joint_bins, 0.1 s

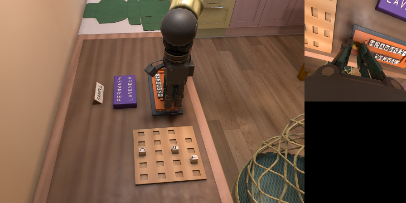R joints 107 20 69 107 -78 -71 -113, 651 82 60, 0 1 -100, 25 -97 0, 22. Torso joints 527. Camera 630 606 555, 11 -71 -70, -99 -16 1

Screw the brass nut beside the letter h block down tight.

129 127 127 128 129 129 151 26 128
